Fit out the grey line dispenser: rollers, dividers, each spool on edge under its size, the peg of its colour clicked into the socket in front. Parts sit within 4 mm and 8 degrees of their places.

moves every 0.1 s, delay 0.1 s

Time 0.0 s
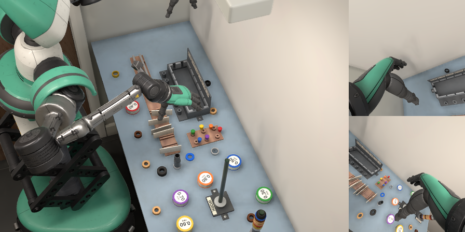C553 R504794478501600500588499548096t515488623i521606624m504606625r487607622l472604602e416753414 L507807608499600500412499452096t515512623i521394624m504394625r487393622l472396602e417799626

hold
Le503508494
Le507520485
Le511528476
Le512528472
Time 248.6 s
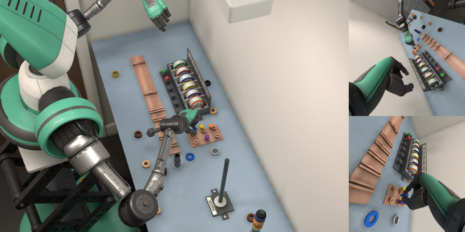C553 R520867513549587501500499600001t514535624i516557625m506545563r490541557l478541551e475820407 L488815596538592512470500595016t515475624i515432626m506456574r490460566l479461560e403821604

R479500552501492500500
R479500552502491500500
R479500551502491500500
R480499551502492500500
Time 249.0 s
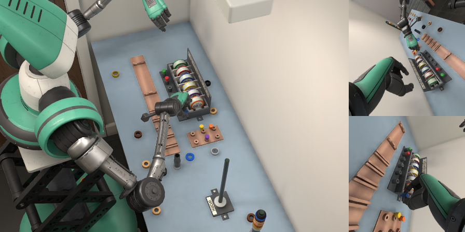C553 R510868537548587509487497599001t514535624i516557625m506545563r490542556l478542551e480831428 L488815596538592512470500595016t515475624i515432626m506456574r490460566l479461560e403821605

R480499551501492500500
R480500552501492500500t507527488r500501500
R480499551502491500500
R482500545502492500500
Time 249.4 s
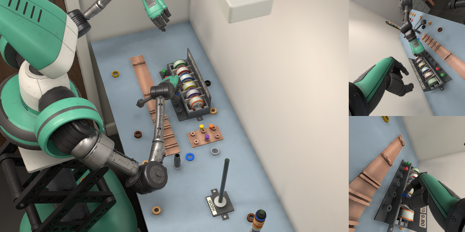C553 R503868555547587514477496597001t515535624i516557625m506545563r490542556l478542551e481834442 L488815596538592512470500595016t515475624i515432626m506456574r490460566l479461560e403821604

R485503537502494500500
R491508524501496500500t503526489
R496511512
R499508503
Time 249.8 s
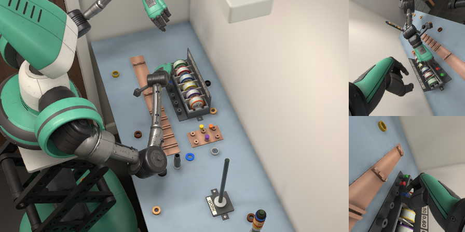C553 R497870571545587520468495595001t518535624i516557625m506545563r490543556l478542551e480836456 L488815596538592512470500595016t515475624i515432626m506456574r490460566l479461560e403821605

R499504500
hold
hold
R499501500499500498500
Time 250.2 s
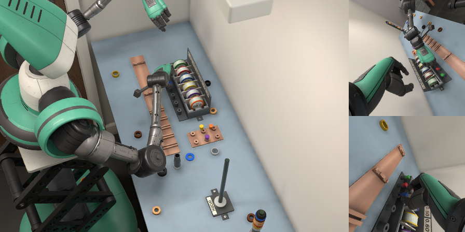C553 R497871572545587520468494595001t518535624i516557625m506545563r490543556l478542551e479836456 L488815596538592512470500595016t515475624i515432626m506456574r490460566l479461560e403821604

R499501500497501497500
R499500500496501496500
R500500500496502496500
R500502500
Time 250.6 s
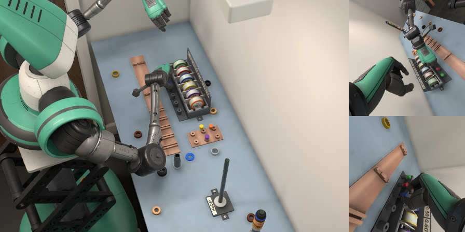C553 R496872571550585516469500595001t518535624i516557625m506545563r490543556l478542551e479836458 L488815596538592512470500595016t515475624i515432626m506456574r490460566l479461560e403821604

R500505500t501526489
R500507499
R499508499
hold
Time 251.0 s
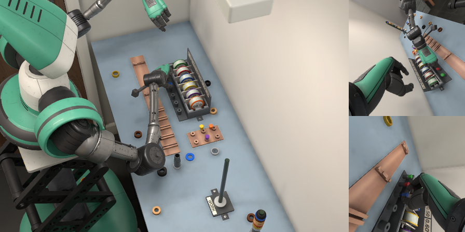C553 R496873571551585515470501595001t515536623i516558625m506545563r490543556l478542551e479836458 L488815596538592512470500595016t515475624i515432626m506456574r490460566l479461560e403821604

hold
hold
R501504498t505525489i505475488m499498502
R501504498m499500506
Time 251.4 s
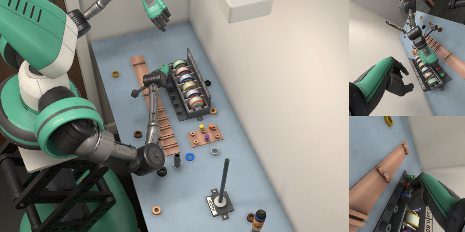C553 R496874572551585516470501595000t514536623i516558625m506545563r490543556l478542551e478837458 L488815596538592512470500595016t515475624i515432626m506456574r490460566l479461560e403821604

Rm500500506
Rm500500506
Rm500501506
Rm499501506
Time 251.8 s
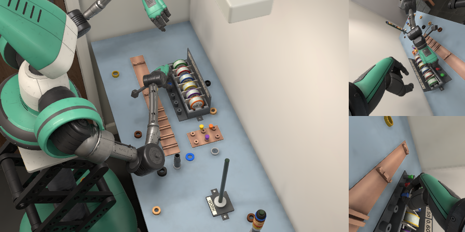C553 R496874572551585516470500595000t514536623i516558625m506544570r490543556l478542551e478837458 L488815596538592512470500595016t515475624i515432626m506456574r490460566l479461560e403821604

Rm499501506
Rm499502506
Rm500502506
Rm500503506
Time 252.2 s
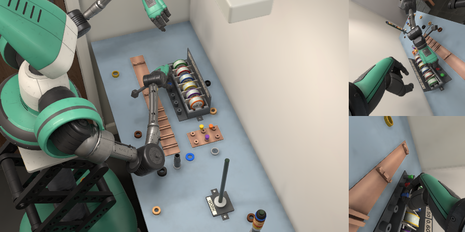C553 R496874572551585516470500595001t514536623i516558625m505546578r490543556l478542551e478837458 L488815596538592512470500595016t515475624i515432626m506456574r490460566l479461560e403821604

Rm500503506
Rm500503506
Rm500504506
Rm501495500
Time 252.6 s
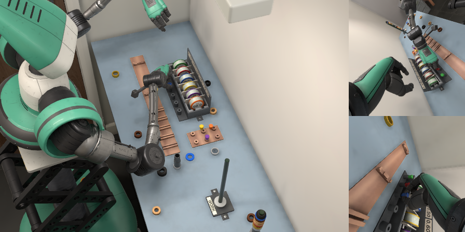C553 R496874572551585516470500595003t514536623i516558625m505549585r490543556l478542551e478837458 L488815596538592512470500595016t515475624i515432626m506456574r490460566l479461560e403821604

Rm500501504
Rm500505506
Rm499504507
Rm500505506
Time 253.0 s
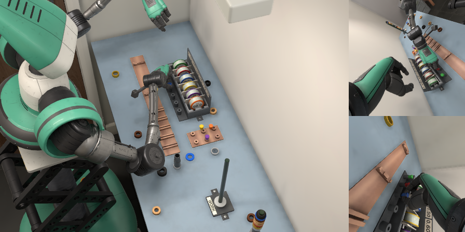C553 R496874572551585516470500595004t514536623i516558625m505551591r490543556l478542551e478837458 L488815596538592512470500595016t515475624i515432626m506456574r490460566l479461560e403821604

Rm500505506
Rm501506506
Rm500505505
hold
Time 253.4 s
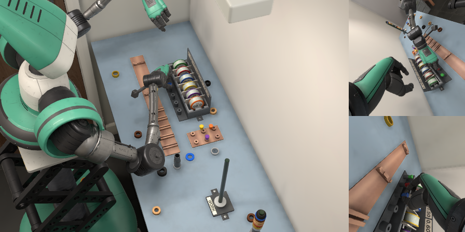C553 R496874572551585516470500595006t514536623i516558625m505556598r490543556l478542551e478837458 L488815596538592512470500595016t515475624i515432626m506456574r490460566l479461560e403821604

hold
Rm500495501
hold
Rm500495501
Rm500495501
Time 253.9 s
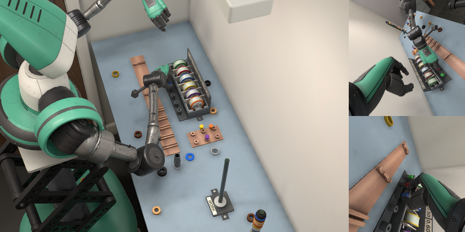C553 R496874572551585516470500595005t514536623i516558625m505554600r490543556l478542551e478837458 L488815596538592512470500595016t515475624i515432626m506456574r490460566l479461560e403821604

Rm500496501
Rm500497502
Rm500499503
hold
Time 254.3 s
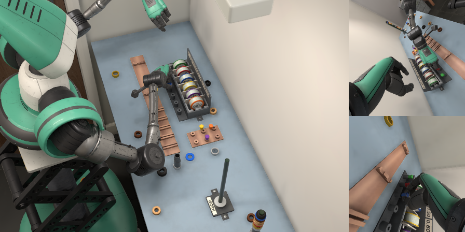C553 R496874572551585516470500595003t514536623i516558625m505550603r490543556l478542551e478837458 L488815596538592512470500595016t515475624i515432626m506456574r490460566l479461560e403821604

hold
Rm500499503
hold
Rm500500503
Rm500501503
Rm500501503
Rm500501503
Rm500502503
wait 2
R502508497
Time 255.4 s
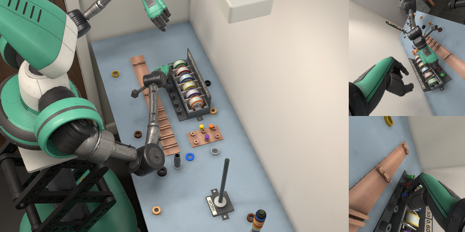C553 R496874572551585516470500595003t515536623i516558625m505550610r490543556l478542551e478837458 L488815596538592512470500595016t515475624i515432626m506456574r490460566l479461560e403821604

R503511495m499502504
R503512494
hold
Rm500504504
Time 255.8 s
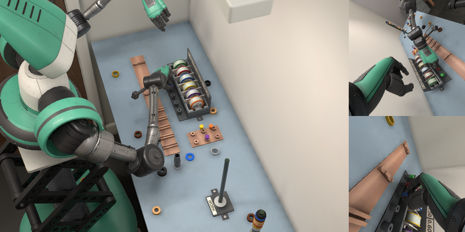C553 R496875571551585516469500595003t515536623i516559625m504550611r490543556l478542551e478837457 L488815596538592512470500595016t515475624i515432626m506456574r490460566l479461560e403821605

Rm501505505
Rm501506505
R501506497t502514495i503484494m500503502
R501503499
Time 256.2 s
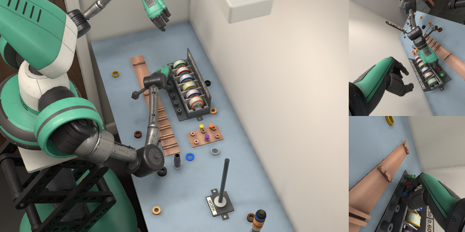C553 R496875571551585517469500595003t516536623i516559625m505550611r490543556l478542551e478837457 L488815596538592512470500595016t515475624i515432626m506456574r490460566l479461560e403821604

R500501500t501514495
R500499501
R500498501499500500500
Rt500509497i501490497
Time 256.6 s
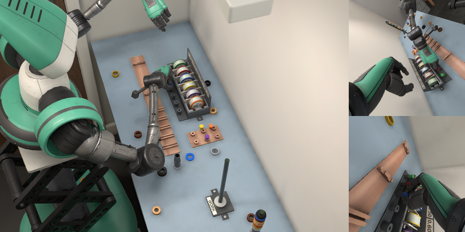C553 R496875571550585515470501595005t516536623i516559625m505552612r490543556l478542551e478837458 L488815596538592512470500595016t515475624i515432626m506456574r490460566l479461560e403821604

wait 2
Rt500505499i501495499m500500501
R500500500t500501500i501500500m500499500
Rt500499500i500501500m500500499
Ri500502500m500500499
R500499499t500498499i499502499
R500497500t500497500i499503500m500498498
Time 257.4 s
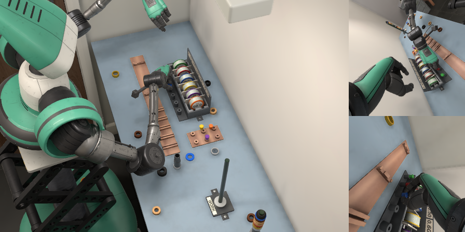C553 R496875571551585515470501595008t516533624i517560626m505552612r490543556l478542551e478837458 L488815596538592512470500595016t515475624i515432626m506456574r490460566l479461560e403821604

R500489500t500495500i499506500m501492484r500499502l500499501
R501479498i499506500m501490472r500498506l501498505
R506469490500502500500t499497500i499503500r500499505l501497505
R513465480500504501500m501498482r500497505l501498506
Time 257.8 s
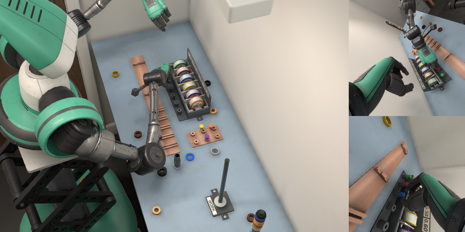C553 R496870571550585515470501595011t516529624i516565625m505545597r490542558l478541552e479836458 L488815596538592512470500595016t515475624i515432626m506456574r490460566l479461560e403821605

R521469467500506501500m500502490r500498504l500500503
R527476458500508501500m500501493l500500503
R530485452500510501500t500500501m500500496r500500502
R531492451500510502500
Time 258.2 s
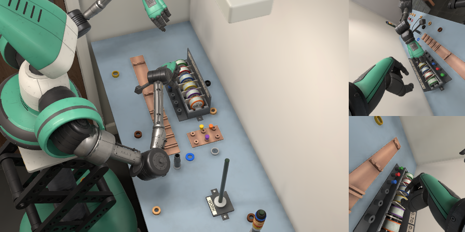C553 R504858560551585512477501597012t515528624i515566625m506544578r490539564l478540558e483832449 L488815596538592512470500595016t515475624i515432626m506456574r490460566l479461560e403821604

R531499450500510502500m500500498r500501501l501500501e501489457
R531503451500510501500m500500498r500501501
R530510452500510501500r500501501
R529516454500509501500
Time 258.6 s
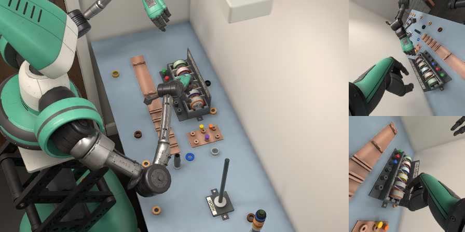C553 R517857540550586505491499600012t515528625i515566625m506544575r490540565l479539559e484828432 L488815596538592512470500595016t515475624i515432626m506456574r490460566l479461560e403822605

R524524461499508501500
R518528471499506501500
R511526483
R505519492500501500500
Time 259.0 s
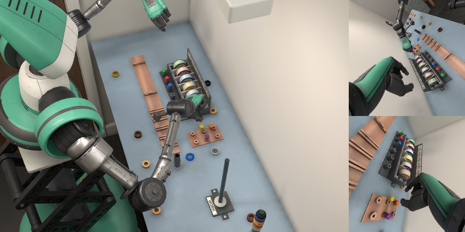C553 R527865524549587499502500600012t515528625i515566625m506544574r490540566l479539559e480826420 L488815596538592512470500595016t515475624i515432626m506456574r490460566l479461560e403822605

R501511498
R500505500
hold
hold
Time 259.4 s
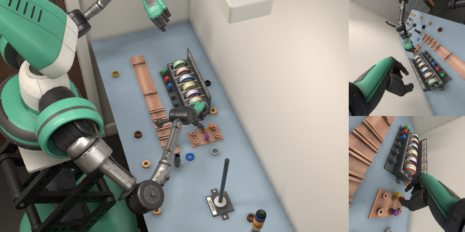C553 R528871522549587499503500600012t515528625i515566625m506544574r490540566l479539559e479827419 L488815596538592512470500595016t515475624i515432626m506456574r490460566l479461560e403822605

hold
R500504501500501500500
R500509501
R500513501
R500514500
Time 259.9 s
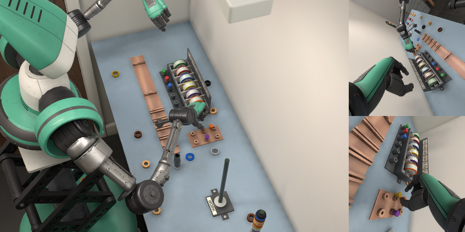C553 R528873522549587498504500600012t515528625i515566625m506544574r490540566l479539559e478828419 L488815596538592512470500595016t515475624i515432626m506456574r490460566l479461560e403822605

R500513500501500500500
R500510500
R500506500
hold
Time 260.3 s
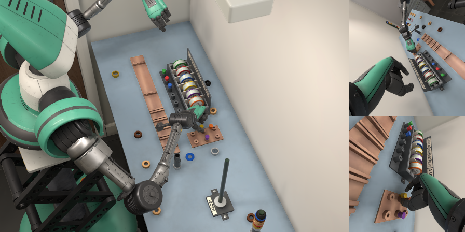C553 R528878522549587499504499600012t515528625i515566625m506544574r490540566l479539559e477829419 L488815596538592512470500595016t515475624i515432626m506456574r490460566l479461560e403822605

hold
hold
Rt500506500i500496500
hold
Rt500506500i500495500
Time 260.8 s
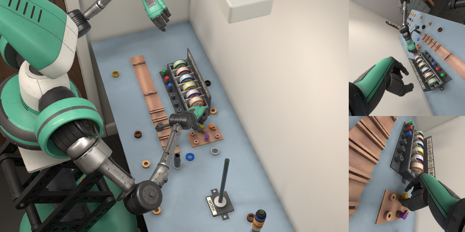C553 R528878522549587499504499600011t514528625i515565625m506544574r490540566l479539559e477830420 L488815596538592512470500595016t515475624i515432626m506456574r490460566l479461560e403822605

R501500500t501501499i501495500
Ri501495500
Ri501495500
Ri500495500
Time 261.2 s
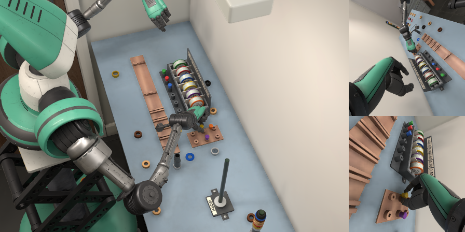C553 R528878522549587499504499600006t515530625i516559625m506543574r490540566l479539559e477830420 L488815596538592512470500595016t515475624i515432626m506456574r490460566l479461560e403822605

Ri500495500
Ri500497500
Rt501512497i502490496m500500499r500500499l500500499
Rt502522493i504481491m500500497r500500497l500500497
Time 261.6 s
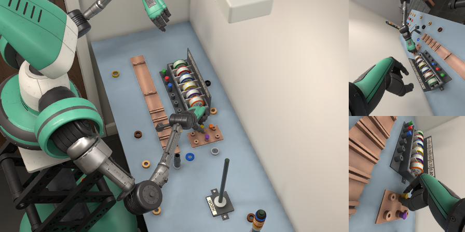C553 R528878522549587499504499600005t515529624i516555626m506543574r490540566l479539559e477830420 L488815596538592512470500595016t515475624i515432626m506456574r490460566l479461560e403822605

Rt503530488i505475486
Ri505477488m500500497r500500497
Rt504530488m500500497r500500497l501501498
R500499501m500500497l501501498
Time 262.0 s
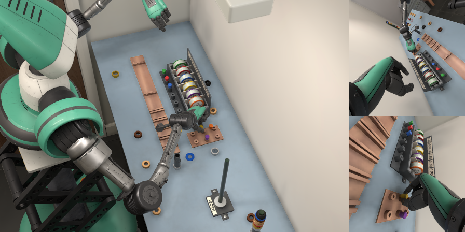C553 R528878522549587499504499600002t514531624i517552624m506544571r490540563l479539557e477830419 L488815596538592512470500595016t515475624i515432626m506456574r490460566l479461560e403822605

Rm500500497r500500497l501501498
Rm500500497r500500497l500500498
R500498501
R500490501m500500497r500501497l500500498
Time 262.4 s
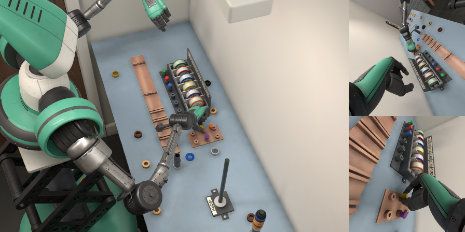C553 R528878522549587499504499600002t514531624i517552624m506544567r490540559l479540554e477829419 L488815596538592512470500595016t515475624i515432626m506456574r490460566l479461560e403822605

R500480502
R498469504500499500500t504525491i504479490m500500497l500501498
R493464508500498500500t504524491i504480490m500501498r499501499
R486462519501495500500m500501498
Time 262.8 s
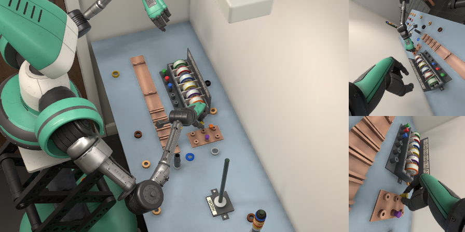C553 R528872523549587499503499600001t514532624i516553625m506544565r490541557l479541552e479828419 L488815596538592512470500595016t515475624i515432626m506456574r490460566l479461560e403822605

R478467530501492500500i504479490r500502499l500501499
R472476539501490500500
R470486543501489500500
R468495545502488500500
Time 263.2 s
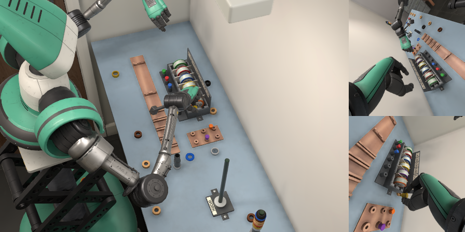C553 R519858535549587506492498600002t514533624i516554625m506545563r490543556l478542551e483828429 L488815596538592512470500595016t515475624i515432626m506456574r490460566l479461560e403821605

R468500545502488500500
R468509543502488500500
R471515541502489500500
R476523533502491500500t505524491i505477489
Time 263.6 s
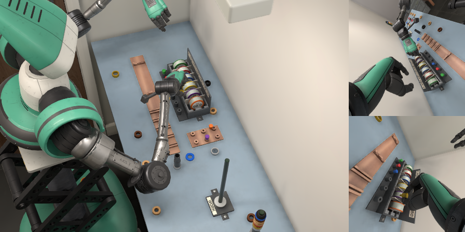C553 R506859554547587516475496597002t514533624i516554625m506545563r490543556l478542551e483832443 L488815596538592512470500595016t515475624i515432626m506456574r490460566l479461560e403821605

R482526525502494500500t505527489i505475487
R489525514501496500500
R495518506
R499510501
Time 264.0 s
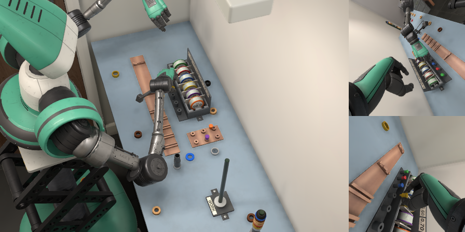C553 R499868563545587520468494595001t514533624i516554625m506545563r490543556l478542551e480835447 L488815596538592512470500595016t515475624i515432626m506456574r490460566l479461560e403822605

R500505499
hold
hold
hold
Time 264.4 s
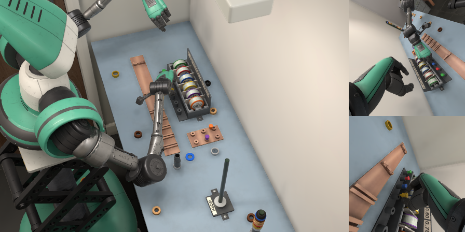C553 R499871563545587521468494594001t514533624i517554625m506545563r490543556l478542551e480836447 L488815596538592512470500595016t515475624i515432626m506456574r490460566l479461560e403822605

R503497493
R507494484
R512492472500500499500
R516491464
R519493457499500499500
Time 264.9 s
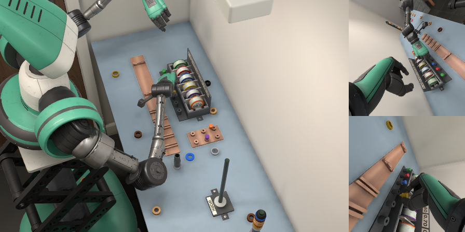C553 R503869555546586521468494594001t514533624i517554625m506545563r490543556l478542551e481833438 L488815596538592512470500595016t515475624i515432626m506456574r490460566l479461560e403822605

R520495454499501498500
R520499452
R521500452e497476457
R521502452499500499500
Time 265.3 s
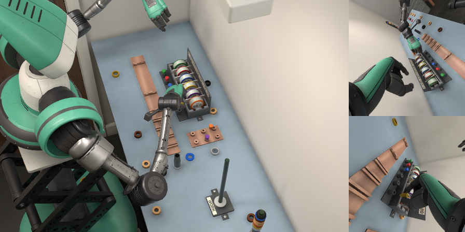C553 R510867539548585520468496595001t514533624i517554625m506545563r490543556l478542551e481829425 L488815596538592512470500595016t515475624i515432626m506456574r490460566l479461560e403822604

R520504454499500498500
R516510461
R513514470500501499500
R508516483
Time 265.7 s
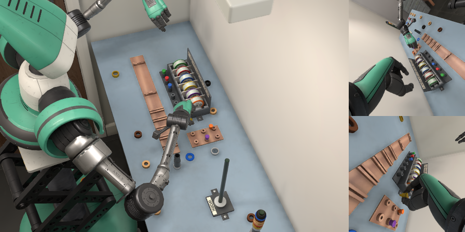C553 R519870520550584520468497595001t514533624i517554625m506545563r490543556l478542551e478818408 L488815596538592512470500595016t515475624i515432626m506456574r490460566l479461560e403821604

R503514493
R500509499t506526489
R500505500
hold
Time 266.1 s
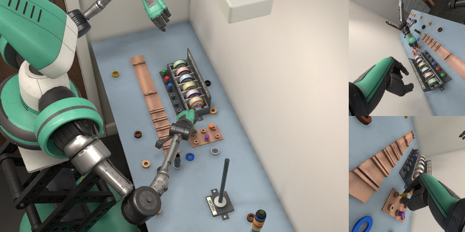C553 R520875516550584519469497595001t515533624i517554625m506545563r490543556l478542551e477818408 L488815596538592512470500595016t515475624i515432626m506456574r490460566l479461560e403821604

hold
hold
R499500500499499500500
hold
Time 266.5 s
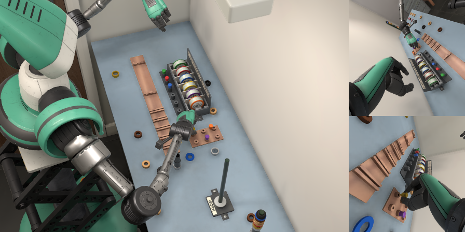C553 R520875516550584519469497595001t517533623i516554625m506545563r490543556l478542551e477819408 L488815596538592512470500595016t515475624i515432626m506456574r490460566l479461560e403821604

R499501501
R500503501t502526490
R500504500
R500504499
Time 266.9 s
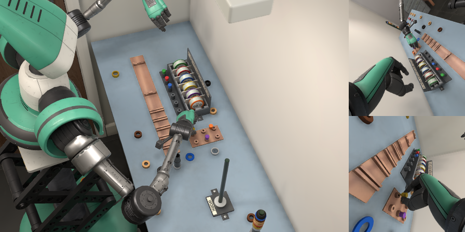C553 R520876517550584519468498595001t516533624i516554625m506545563r490543556l478542551e477819408 L488815596538592512470500595016t515475624i515432626m506456574r490460566l479461560e403821604

R499504500
R499504500
hold
hold
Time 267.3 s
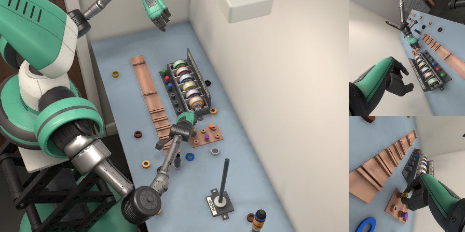C553 R520877517550584519468498595001t515533624i516554625m506545563r490543556l478542551e477820408 L488815596538592512470500595016t515475624i515432626m506456574r490460566l479461560e403821604

hold
hold
hold
R500501500
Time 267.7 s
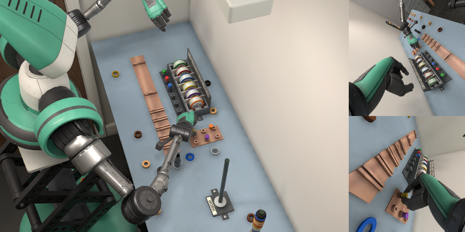C553 R520878517550584519468498595001t515533624i516554625m506545563r490543556l478542551e477820408 L488815596538592512470500595016t515475624i515432626m506456574r490460566l479461560e403821604

R500502500
hold
hold
R500500500
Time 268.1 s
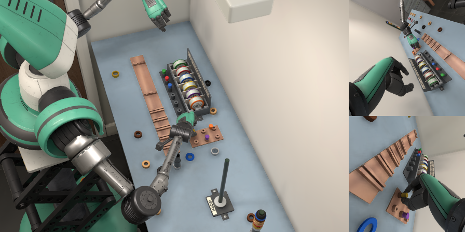C553 R520878517550585519468498595001t515533624i516554625m506545563r490543556l478542551e477820409 L488815596538592512470500595016t515475624i515432626m506456574r490460566l479461560e403821604

hold
hold
Rt502513496i502486495
Rt500499500i500499500
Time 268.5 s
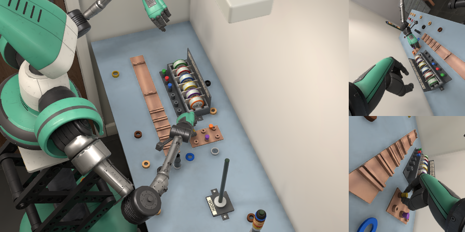C553 R520878517550585519468498595002t515533624i516554625m506545563r490543556l478542551e477820409 L488815596538592512470500595016t515475624i515432626m506456574r490460566l479461560e403821604

Ri500501500
Rt500499500i500501500
Rt500499499i500502499
Rt500498500i500502500
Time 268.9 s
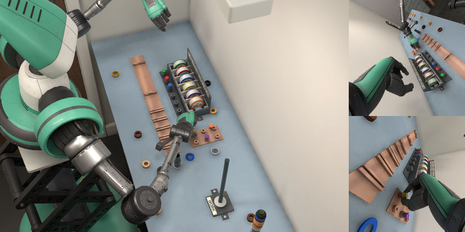C553 R520878517550585519468498595005t515531624i516556626m506545563r490543556l478542551e477820409 L488815596538592512470500595016t515475624i515432626m506456574r490460566l479461560e403821604

Rt500494500i499510499m500499504r500500503l500498503
Ri499509500r500499504
Rt500498501m500499508r500498507l501498506
Rt500501500m500500505l500500504
